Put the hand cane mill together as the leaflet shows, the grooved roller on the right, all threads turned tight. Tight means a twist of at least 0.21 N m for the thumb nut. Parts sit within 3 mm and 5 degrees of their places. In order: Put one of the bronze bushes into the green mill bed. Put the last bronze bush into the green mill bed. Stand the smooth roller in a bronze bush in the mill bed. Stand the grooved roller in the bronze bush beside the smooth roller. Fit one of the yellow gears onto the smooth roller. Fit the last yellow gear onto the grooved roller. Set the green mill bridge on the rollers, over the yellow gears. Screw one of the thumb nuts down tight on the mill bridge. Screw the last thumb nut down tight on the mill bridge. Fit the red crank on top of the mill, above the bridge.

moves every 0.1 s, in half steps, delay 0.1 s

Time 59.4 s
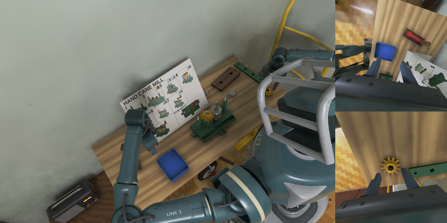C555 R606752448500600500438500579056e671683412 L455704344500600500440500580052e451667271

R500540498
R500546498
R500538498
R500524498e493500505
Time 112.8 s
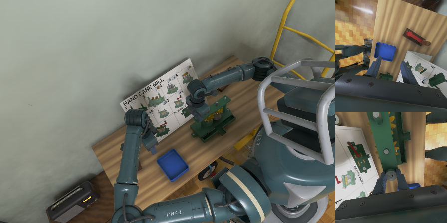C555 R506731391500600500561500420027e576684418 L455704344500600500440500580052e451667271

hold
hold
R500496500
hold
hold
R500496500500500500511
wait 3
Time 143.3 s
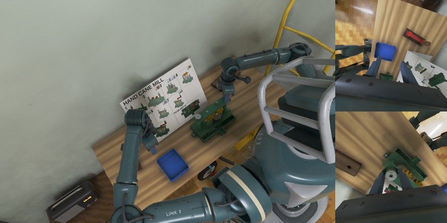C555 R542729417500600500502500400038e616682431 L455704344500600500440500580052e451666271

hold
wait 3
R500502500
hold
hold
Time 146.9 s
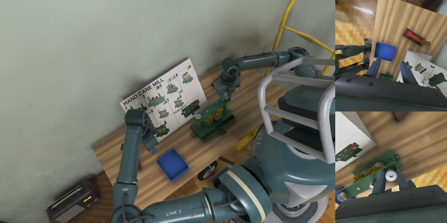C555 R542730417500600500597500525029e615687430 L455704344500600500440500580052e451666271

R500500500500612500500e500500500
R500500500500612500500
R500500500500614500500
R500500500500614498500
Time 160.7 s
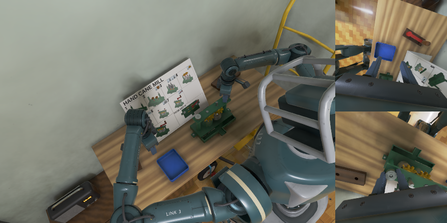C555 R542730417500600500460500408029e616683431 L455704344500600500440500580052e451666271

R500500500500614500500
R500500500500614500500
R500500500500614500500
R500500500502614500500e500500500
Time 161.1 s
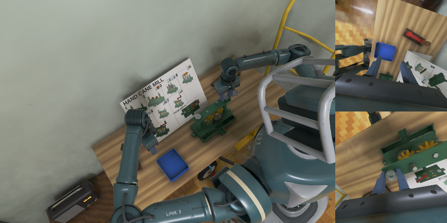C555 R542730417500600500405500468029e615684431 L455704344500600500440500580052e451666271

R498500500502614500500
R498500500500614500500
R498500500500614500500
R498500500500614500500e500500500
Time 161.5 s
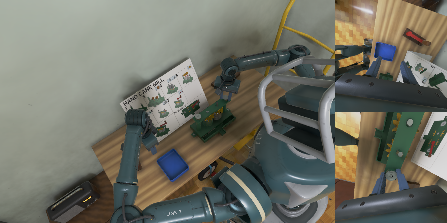C555 R542730417500600500413500548029e615684431 L455704344500600500440500580052e451666271

R498500500500614500500
R498500500502614500500
R498500500502614500500
R498500500502614502500e500502500
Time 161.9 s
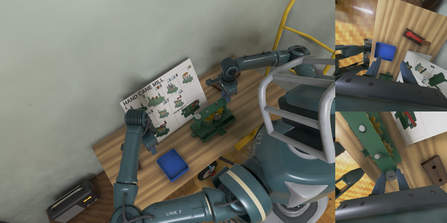C555 R542730417500600500477500597029e615685431 L455704344500600500440500580052e451666271

R498500500502614502500
R498500500502614500500
R498500500500614500500
R498500500500614500500e502500500
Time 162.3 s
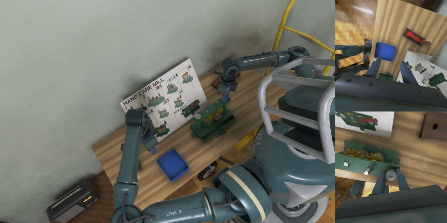C555 R542730417500600500557500582029e615686431 L455704344500600500440500580052e451666271

R498500500502614500500
R498500500502614500500
R498500500502614500500
R498500500500614500500
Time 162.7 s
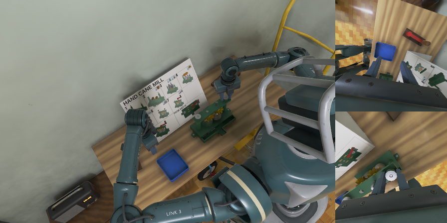C555 R542730417500600500599500514029e615687430 L455704344500600500440500580052e451666271

R500500500500614500500
R500500500500614500500e502500500
R498500500500614500500
R498500500500588500500
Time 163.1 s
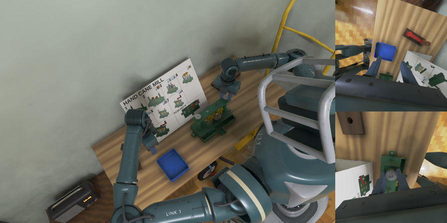C555 R542730417500600500577500436029e615689430 L455704344500600500440500580052e451666271

R498500500500544500500
hold
hold
R500500500500500500510
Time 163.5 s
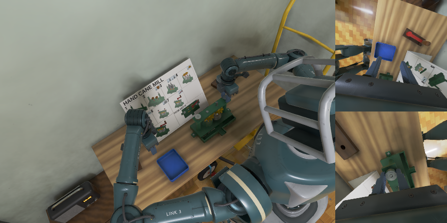C555 R542730417500600500545500411029e615689430 L455704344500600500440500580052e451666271

R500500500500500500509
hold
hold
R500500500500492500500
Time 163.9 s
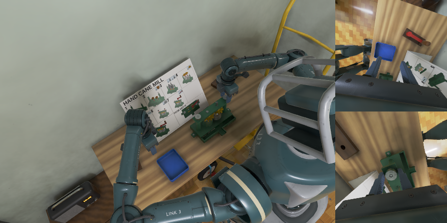C555 R542730417500600500545500411038e615689430 L455704344500600500440500580052e451666271

R500500500500456500500
R500500500500418500500
R500500500500398500500
R500500500500394500500
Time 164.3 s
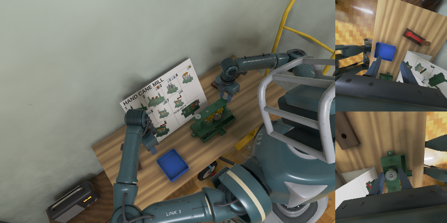C555 R542730417500600500570500428038e615689430 L455704344500600500440500580052e451666271

R500500500500394500500
R500500500500394500500e502488502
R500500500500394500500
R500500500500394500500
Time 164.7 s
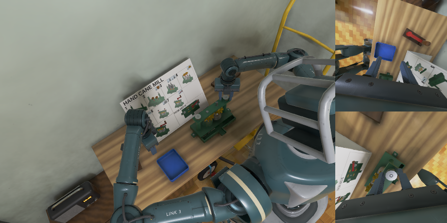C555 R542730417500600500600500498038e615688430 L455704344500600500440500580052e451666271

R500500500500394500500
R500500502500394500500
R500500500500394500500
R500500500500394498500e502488502
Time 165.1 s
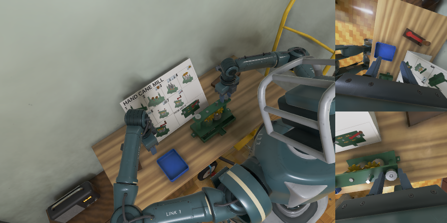C555 R542730417500600500573500569038e615687430 L455704344500600500440500580052e451666271

R500500500500392498500
R500500500500394500500
R500500500498394500500
R500500500500394500500
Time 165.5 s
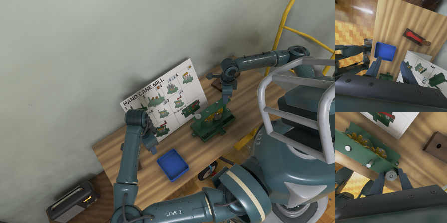C555 R542730417500600500504500600038e615685431 L455704344500600500440500580052e451666271

R500500500500394500500
R500500500500400500500
R500500500500436500500
R500500500500476500500
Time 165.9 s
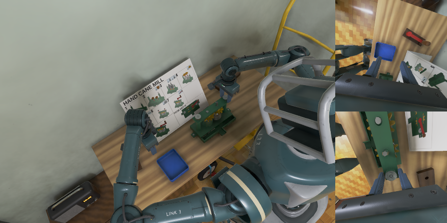C555 R542730417500600500434500575038e615685431 L455704344500600500440500580052e451666271

hold
hold
R500500500500500500462
Re498494500
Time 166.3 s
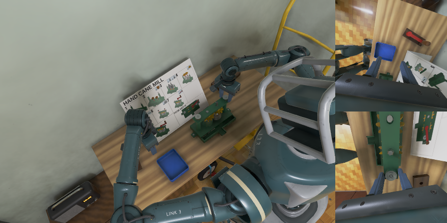C555 R542730417500600500426500567038e615685431 L455704344500600500440500580052e451666271

hold
hold
R500500500500508500500
R500500500500546500500
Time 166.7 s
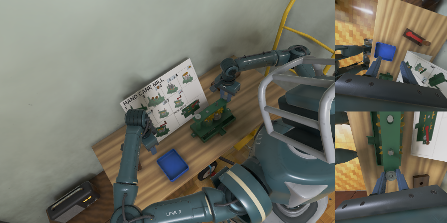C555 R542730417500600500426500567027e615684431 L455704344500600500440500580052e451666271

R500500500500586500500
R500500500500604500500
R500500500500608500500e498500500
R500500500500610500500
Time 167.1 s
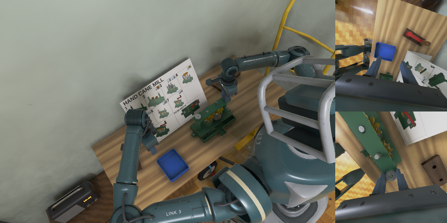C555 R542730417500600500478500597027e615686431 L455704344500600500440500580052e451666271

R500500500500610500500
R500500500502610500500
R500500500502610500500e500500500
R500500500500610500500
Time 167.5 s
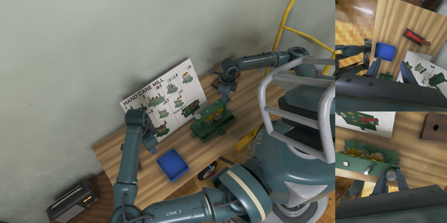C555 R542731417500600500555500584027e615686430 L455704344500600500440500580052e451666271

R500500500500608500500
R500500500502608500500
R500500500500610500500
R500500500500614500500e498502500
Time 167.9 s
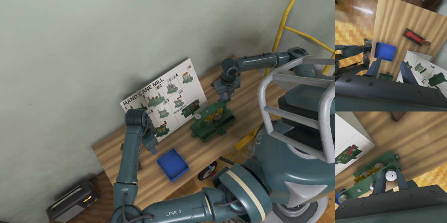C555 R542731417500600500598500521027e615687430 L455704344500600500440500580052e451666271

R500500500500616500500
R500500500500614500500
R500500500500606500500
R500500500500568500500
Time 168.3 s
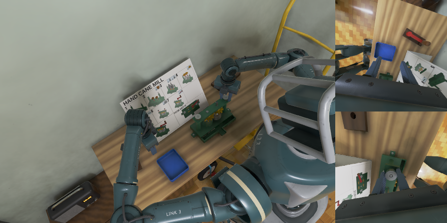C555 R542731417500600500583500444028e615688430 L455704344500600500440500580052e451666271

R500500500500528500500
hold
hold
R500500502500504500517 L494500501500492500488
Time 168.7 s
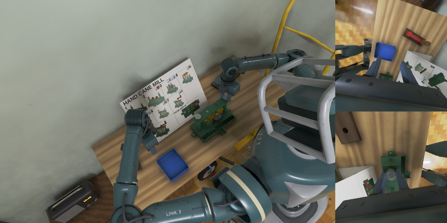C555 R542730417500600500571500429028e615689430 L455704344500600500440500580052e451666271

L487500505500484500500
L475500510500472500500
L464502515500458500500
R500494498500500500500 L454502518500446500500
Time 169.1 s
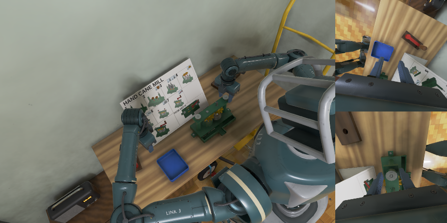C555 R542730417500600500570500428045e615689430 L451704346500600500428500569040e451666272

R502484500 L448506519500440500500
R510468505500498500500 L446518517500438500500
R521456510e518472504 L450536517500442502500
R538444518e536450505 L456556516500450502500
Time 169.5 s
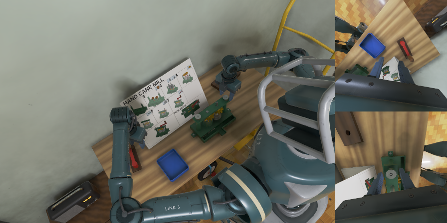C555 R543726418500600500570500429045e615688430 L440707349501600500405501532040e450666276

R554438525500498500500e556432505 L460572514500454500500
R567436531e570438499 L465586511500458500500e497520514
R577436536e577456491 L465590511500460502500
R585444538e576474487 L467590513502460502500
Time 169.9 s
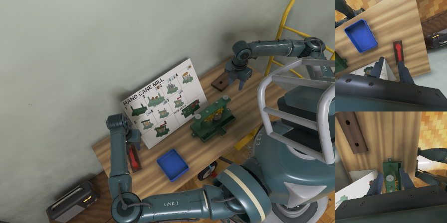C555 R555713423500600500571500430045e627676431 L432723352501600499400501499040e449670279

R588460541e582474480 L467594511502460500500
R590474543e585478474 L469582511502464500500
R592486543e583496470 L473572507500470502500
R586492541 L481548508500478502500
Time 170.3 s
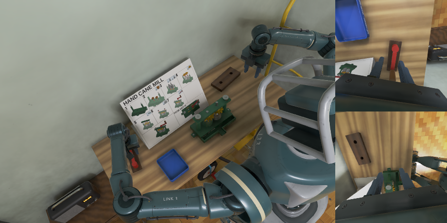C555 R574705432500600500571500430045e645671427 L425742354501600500404501471040e449674283

R575498535 L489532505500486500500
R554500525 L494516501500494500500
R535500515
R515500508
